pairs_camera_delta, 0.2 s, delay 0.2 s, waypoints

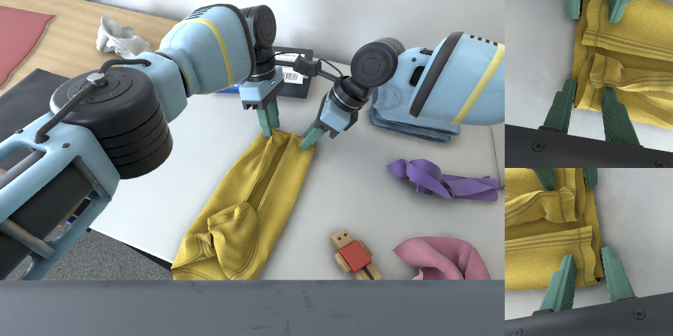R 126 -67 568, -39 52 76, 34 -68 64, 29. L 44 -96 581, 22 76 61, -48 63 -61, 29. Base. Head 0 58. Camera 1250, 0 -52 -85

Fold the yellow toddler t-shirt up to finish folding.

R: position x=-2 y=+6 z=+1 rotation rx=-0.5 ry=+0.0 rz=+0.0 grip=-12 | L: position x=-2 y=+6 z=+1 rotation rx=+0.0 ry=-0.4 rz=+0.2 grip=-12 | base forward=+0 left=+0 turn_left=+0.0
